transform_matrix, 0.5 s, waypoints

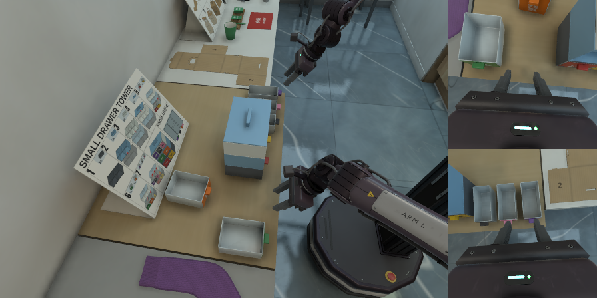R 508 -299 147, 50 0 -87, 0 -100 0, 48. L 513 194 83, 54 1 -84, 2 -100 1, 48. Base. Camera 584 577 812, 13 -59 -79, -98 -17 -4
right matrix: 0.867 0.000 0.499 0.508 0.001 -1.000 -0.002 -0.299 0.499 0.002 -0.867 0.147; gripper: 0.048
left matrix: 0.842 0.018 0.540 0.513 0.018 -1.000 0.005 0.194 0.540 0.005 -0.842 0.083; gripper: 0.048
base: 0.000 0.000 0.000

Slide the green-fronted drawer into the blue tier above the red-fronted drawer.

right matrix: 0.867 0.000 0.499 0.508 0.001 -1.000 -0.002 -0.299 0.499 0.002 -0.867 0.148
left matrix: 0.846 0.018 0.533 0.515 0.018 -1.000 0.005 0.306 0.533 0.005 -0.846 0.083
